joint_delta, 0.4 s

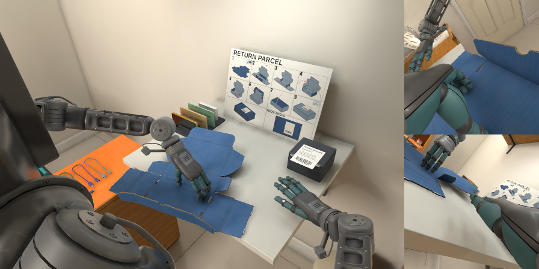R joints 34 45 -51 65 132 -47 -100, 592 -247 817, 26 39 -88, 32 83 46, 29, tips 55 104 74, 27 143 97, 4 153 102, -17 145 97. L joints 50 39 -75 96 84 -53 -46, 455 55 836, 0 -1 -100, 1 100 -1, 83, tips 16 4 124, 22 -95 126, 6 -93 124, -13 -96 122. Torso joints 393. Base. Camera 30 -448 1525, 58 57 -58, 66 -74 -8

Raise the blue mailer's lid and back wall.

R356692555780548632553501t500500500i501499500m501500500r500500500 L491496492487491507496501t499499500i500500500m497494502r500501500 T498 B500500500
